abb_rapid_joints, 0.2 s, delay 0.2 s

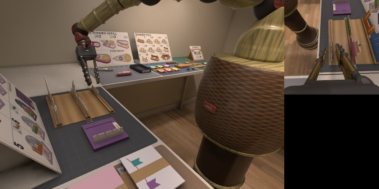R joints 43 77 7 38 21 90 28, 599 -388 72, -14 60 -79, 97 22 0, 30. Torso joints 325. Camera 669 390 356, -37 -83 -42, -93 37 8
MoveAbsJ [42.5,77.4,7.2,37.8,20.6,90.2,28.4], vmax, fine, tool0;
g_MoveTo 30.0;
Set_torso [325.2];

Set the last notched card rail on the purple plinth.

MoveAbsJ [42.6,77.5,7.4,37.8,20.5,89.5,28.1], vmax, fine, tool0;
g_MoveTo 14.0;
